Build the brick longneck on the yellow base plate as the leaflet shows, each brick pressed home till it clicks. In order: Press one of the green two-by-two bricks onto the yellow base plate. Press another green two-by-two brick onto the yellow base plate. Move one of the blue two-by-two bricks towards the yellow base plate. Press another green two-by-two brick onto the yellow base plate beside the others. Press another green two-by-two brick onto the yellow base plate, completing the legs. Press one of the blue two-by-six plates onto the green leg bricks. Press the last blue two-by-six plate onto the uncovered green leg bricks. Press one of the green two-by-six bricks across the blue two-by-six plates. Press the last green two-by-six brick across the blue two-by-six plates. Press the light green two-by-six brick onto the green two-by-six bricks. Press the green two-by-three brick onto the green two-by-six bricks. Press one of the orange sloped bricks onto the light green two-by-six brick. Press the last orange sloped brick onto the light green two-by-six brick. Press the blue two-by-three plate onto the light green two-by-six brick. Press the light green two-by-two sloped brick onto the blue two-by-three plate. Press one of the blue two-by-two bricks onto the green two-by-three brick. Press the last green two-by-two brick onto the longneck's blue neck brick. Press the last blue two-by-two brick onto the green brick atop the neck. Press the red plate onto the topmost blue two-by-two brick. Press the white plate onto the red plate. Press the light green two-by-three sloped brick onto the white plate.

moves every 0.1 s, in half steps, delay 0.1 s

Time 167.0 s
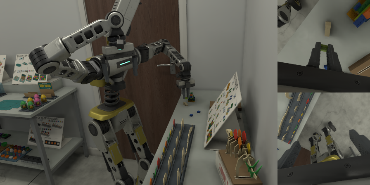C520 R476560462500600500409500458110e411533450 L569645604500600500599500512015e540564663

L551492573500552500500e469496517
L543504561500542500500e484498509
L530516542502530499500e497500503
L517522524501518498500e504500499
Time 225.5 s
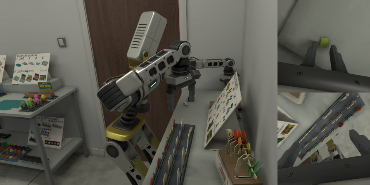C520 R532590450500600500422500437110e471562422 L653656640500600500401500489029e581597634

L500520500
L500510500
L500504500500498500471
L500502500
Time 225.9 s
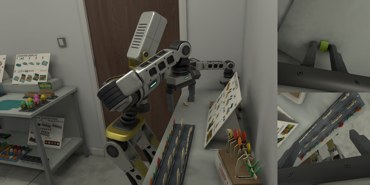C520 R532590450500600500422500437110e471562422 L653661640500600500401500489029e581599633

hold
hold
L498498501500504500500
L489486499500514500500
L477472498500526500500
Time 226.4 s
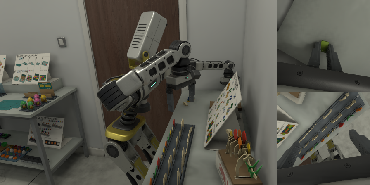C520 R532590450500600500422500437110e471562422 L653661640500600500401500489014e581599634

L458468499500546500500
L444472499501564502500
L441478497499572502500
L445480496499574502500
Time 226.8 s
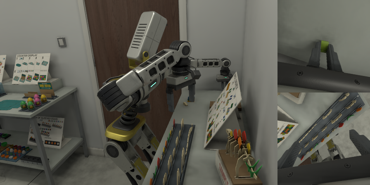C520 R532590450500600500422500437110e471562422 L645655640501600501402500521014e573596644

L449480495498574501500
L451480496500574500500
L454482498500572500500
L456482497501572502500
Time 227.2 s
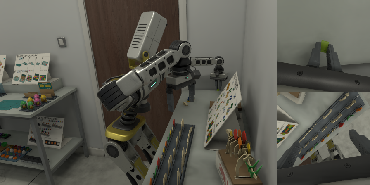C520 R532590450500600500422500437110e471562422 L634651639501600500428500569014e562594652

L458482497501572502500
L458482497501574502500e466498519
L458484497498574501500e466500519
L458484497498574501500e465500518
